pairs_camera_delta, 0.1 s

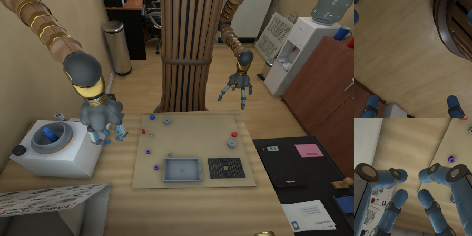R -244 64 623, -5 65 76, 91 34 -23, 31, tips 0 -26 179, 26 0 179, 0 25 178, -26 0 179. L 394 -151 1121, 7 64 76, -97 21 -9, 195, tips 0 110 179, 110 0 179, 0 -110 179, -110 0 179. Base. Camera 1492, 4 -65 -76

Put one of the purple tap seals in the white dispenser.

R: position x=+43 y=+12 z=+29 rotation rx=+0.0 ry=+1.7 rz=+1.2 grip=+1 index index_x=+0 index_y=+0 index_z=+0 middle middle_x=+0 middle_y=+0 middle_z=+0 ring ring_x=+0 ring_y=+0 ring_z=+0 | base forward=+0 left=+0 turn_left=+0.0
